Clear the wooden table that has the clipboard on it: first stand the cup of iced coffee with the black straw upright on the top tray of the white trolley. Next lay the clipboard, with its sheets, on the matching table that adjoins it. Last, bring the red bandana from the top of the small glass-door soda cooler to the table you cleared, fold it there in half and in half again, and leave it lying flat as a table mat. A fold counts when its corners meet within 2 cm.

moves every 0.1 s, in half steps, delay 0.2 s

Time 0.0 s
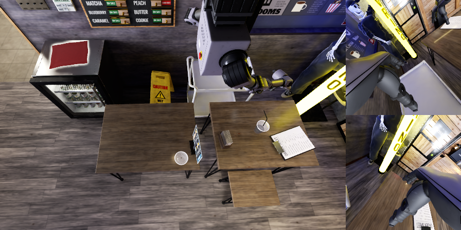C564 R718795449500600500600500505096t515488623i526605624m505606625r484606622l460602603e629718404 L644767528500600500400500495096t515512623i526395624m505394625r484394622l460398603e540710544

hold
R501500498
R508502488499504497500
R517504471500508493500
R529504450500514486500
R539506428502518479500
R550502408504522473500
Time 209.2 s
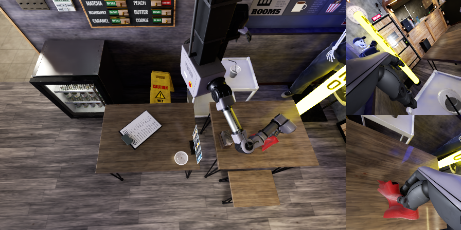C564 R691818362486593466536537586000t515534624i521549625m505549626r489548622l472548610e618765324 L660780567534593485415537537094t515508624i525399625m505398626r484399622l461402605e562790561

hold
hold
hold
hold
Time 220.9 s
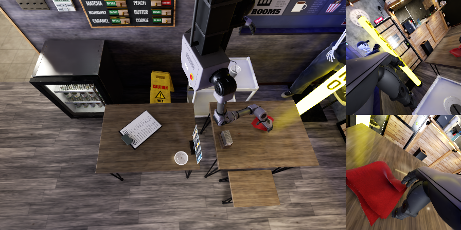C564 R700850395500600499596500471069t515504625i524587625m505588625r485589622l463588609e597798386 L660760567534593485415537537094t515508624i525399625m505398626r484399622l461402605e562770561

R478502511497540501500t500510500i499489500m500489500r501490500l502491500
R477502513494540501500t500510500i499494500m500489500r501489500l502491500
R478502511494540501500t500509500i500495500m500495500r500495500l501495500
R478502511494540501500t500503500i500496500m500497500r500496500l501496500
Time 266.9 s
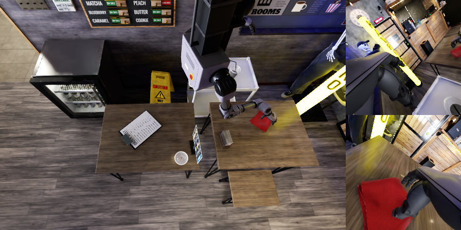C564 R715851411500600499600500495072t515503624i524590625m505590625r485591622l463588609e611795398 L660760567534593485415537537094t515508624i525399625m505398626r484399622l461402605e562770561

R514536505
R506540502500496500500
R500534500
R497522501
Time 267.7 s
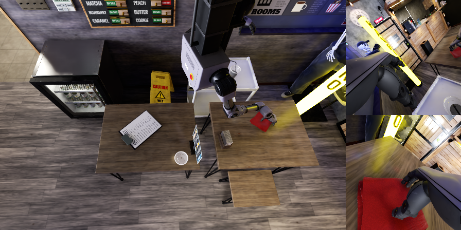C564 R718860412500600500600500505072t515503624i524590625m505590625r485591622l463588609e616793399 L660760567534593485415537537094t515508624i525399625m505398626r484399622l461402605e562770561

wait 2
R500504500
R500508500
R500508500i500499500
R500508500
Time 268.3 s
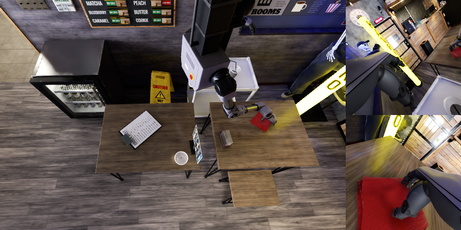C564 R718861412500600500600500505072t515503624i524590625m505590625r485591622l463588609e616793399 L660760567534593485415537537094t515508624i525399625m505398626r484399622l461402605e562770561

R500508500
R499508502
R497508501i500501500
hold
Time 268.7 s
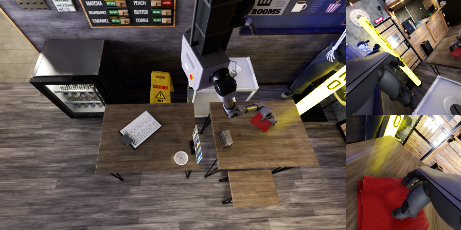C564 R718862412501600500600499505071t515503624i524589625m505589625r485591622l463588609e616793399 L660760567534593485415537537094t515508624i525399625m505398626r484399622l461402605e562770561

Ri500502501
Rt500501500m500502501
Ri500503500
hold
Rt500501500
hold
R497508501500500500500m500502500
hold
Ri500503499
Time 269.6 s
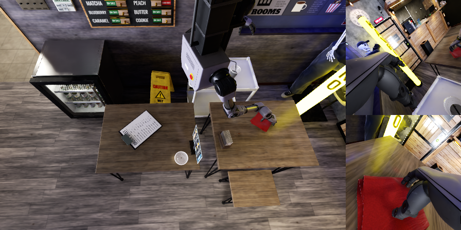C564 R718862412502600500600498505072t515503624i524590626m505590625r485591622l463588609e616793399 L660760567534593485415537537094t515508624i525399625m505398626r484399622l461402605e562770561

hold
hold
Ri500502500
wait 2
R493508500t500497500i501506500m500505500r500504500l499505498
R491508499t500492500i501511500m500510500r499507500l498507497
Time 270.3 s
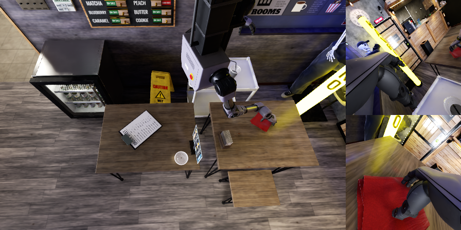C564 R718862412502600500600498505073t515503624i524591625m505591625r485591622l463589609e616793399 L660760567534593485415537537094t515508624i525399625m505398626r484399622l461402605e562770561

R490508500t500487500i501515499m500514500r499510500l498510496
R488508499t500485498i501513498m500514500r499508500l498509496
R488508499t501488496m500511499
R488508499t501491497
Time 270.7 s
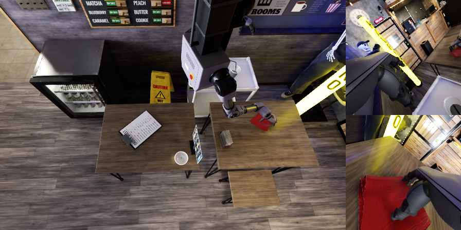C564 R717862412502600500600498505096t515494625i526605624m505604625r484601622l461597606e615793399 L660760567534593485415537537094t515508624i525399625m505398626r484399622l461402605e562770561

R487508501t500501501i500499500m500501500r500499499l500499500
R488508499t500512503i499494502m500496500r500497499
R490508500t500514503i499493503m500494501r500497500
Rt500513503i500495502
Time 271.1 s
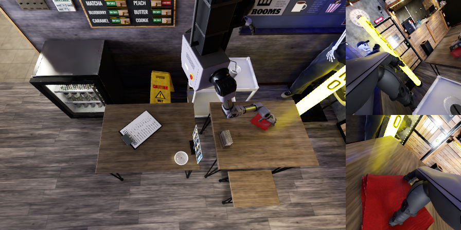C564 R716862412502600500600498505096t515491624i526605625m505607625r484601621l462595607e613794398 L660760567534593485415537537094t515508624i525399625m505398626r484399622l461402605e562770561

R493510500t500508502i500497501
Rt500505501i500498501l499503499
Rt501504500m500499500
hold
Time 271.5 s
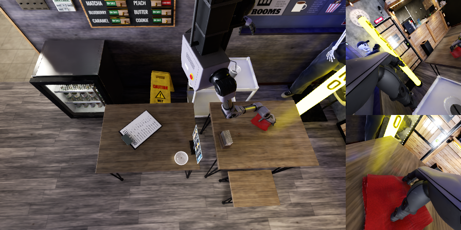C564 R716862412502600500600498505092t514496625i526603625m505603625r485599622l462595607e613794398 L660760567534593485415537537094t515508624i525399625m505398626r484399622l461402605e562770561

hold
R494506498t501513502i500494502m500496501r500499500
R494500498t501523502i499489503m500493501l500499500
R494486498t501527501i499487503m500492501
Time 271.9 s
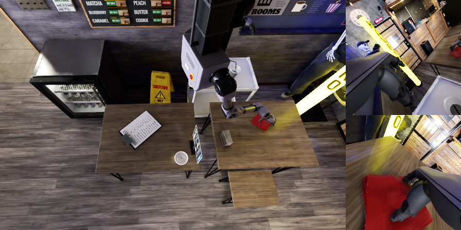C564 R716862412502600500600498505090t515497625i526602626m505603625r485599622l461597606e613794398 L660760567534593485415537537094t515508624i525399625m505398626r484399622l461402605e562770561

R496468499t501522499i499489502r500499500
R494452498500504500500t501513498i500492501m500495500r500497500l500498501
R487448494500508500500t501519493i499482496m500483498r501494500l501496502
R476464486500518500500t499494499i500504497m500501499r500500499l502492503
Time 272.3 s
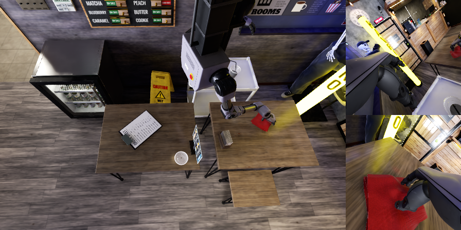C564 R715856412501600500600499504051t516525625i524587629m505595626r485597622l462595606e611795397 L660760567534593485415537537094t515508624i525399625m505398626r484399622l461402605e562770561

R477486487500518500500i502517497m500503499r500499500l502488502
Ri502516499m500503500r500496500l503488501
Ri500502499m500494500r501491500l502489500
R502500501i499493500m500491500r501490500l501495500
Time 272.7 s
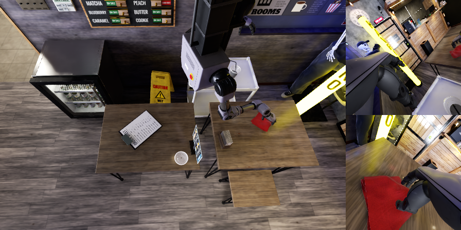C564 R711851410501600500600499494058t515521624i525595626m505592625r485594622l465582609e606796396 L660760567534593485415537537094t515508624i525399625m505398626r484399622l461402605e562770561

R500500500i499491500m500490500r501490500l501496500
Ri499490500m500489500r501490500
Ri499489500m500495500r500495500
Ri499489500m500495500r500495500
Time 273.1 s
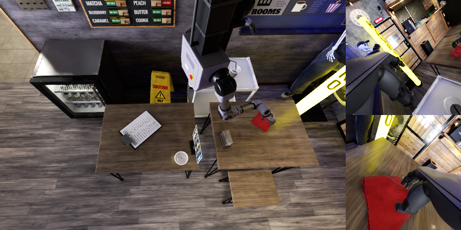C564 R711851410501600500600499494048t515519624i524585626m505579625r486580622l466576609e606796396 L660760567534593485415537537094t515508624i525399625m505398626r484399622l461402605e562770561

Rt501509499i500497500r500496500
R497500501t501516497i500496499m500495499r500495500l500499500
R489492505t500498500i500498500m500499500r500499500l500498500
R479484510500502500500t499496501i500499500r500498500
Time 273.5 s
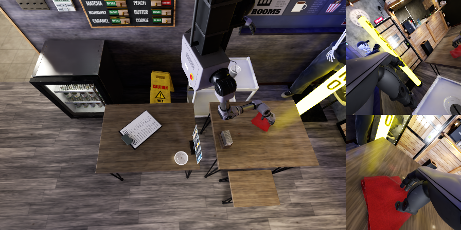C564 R711851410501600500600499494033t516527623i523576625m505574625r487575622l466575609e606796396 L660760567534593485415537537094t515508624i525399625m505398626r484399622l461402605e562770561

R466484501500514500500t499492501i500498500m500499500
R455492484500530500500t500498501m500499500
R450500471500538500500i500498500
R449502465502542501500
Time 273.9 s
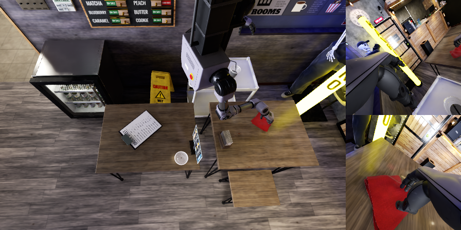C564 R705848410501600500599499484036t515522624i523573625m505573625r487573622l466573609e600798396 L660760567534593485415537537094t515508624i525399625m505398626r484399622l461402605e562770561

R450502464502540501500
R449504461499542502500
R450504464499540502500
R450502464499540502500
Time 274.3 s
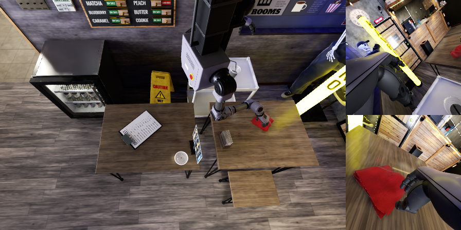C564 R694849403501600500590499457036t515522625i523572625m505573625r487573622l466573609e591799395 L660760567534593485415537537094t515508624i525399625m505398626r484399622l461402605e562770561

R458502469501534503500
R467504478499526502500
R482502488500516500500
hold
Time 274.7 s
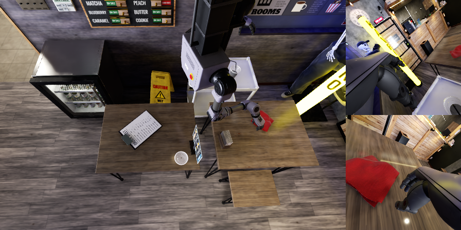C564 R685849396500600500577500436036t515522625i523572625m505573625r487573622l466573609e586799394 L660760567534593485415537537094t515508624i525399625m505398626r484399622l461402605e562770561

hold
hold
hold
R517498482500492500500
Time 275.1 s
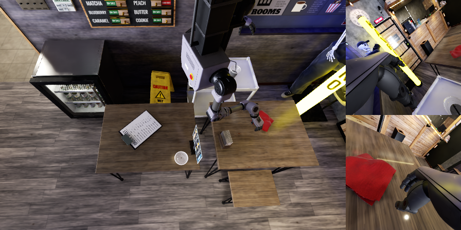C564 R684849396500600500575500433036t515522625i523572625m505573625r487573622l466573609e585799394 L660760567534593485415537537094t515508624i525399625m505398626r484399622l461402605e562770561

R536496461498482499500
R555494436498474499500
R565494426498470499500
R569492419498468499500
